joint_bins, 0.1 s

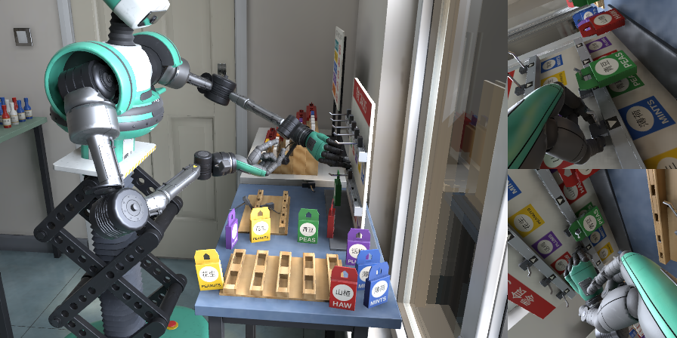R joints 26 30 -69 118 -53 -47 -115, 454 58 199, 66 50 56, 61 7 -79, 8, tips 15 30 125, 15 63 125, 6 44 74, -10 40 66, -22 39 60. L joints 62 50 -77 92 22 -4 -30, 653 125 136, 94 -1 -34, 0 100 -2, 7, tips 15 -31 124, 15 -61 125, 7 -45 62, -11 -43 56, -22 -42 51. Torso joints 255. Base. Camera 528 -1213 583, -11 94 -33, 99 11 0

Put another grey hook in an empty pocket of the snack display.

115 122 141 128 127 138 118 23 128 128 128 128 128 128 128 128 128 128 128 128 128 128 128 128 128 128 128 128 128 128 0 128 128 128 128 128 128 128 128 128 128 128 128 128 128 128 128 128 128 128
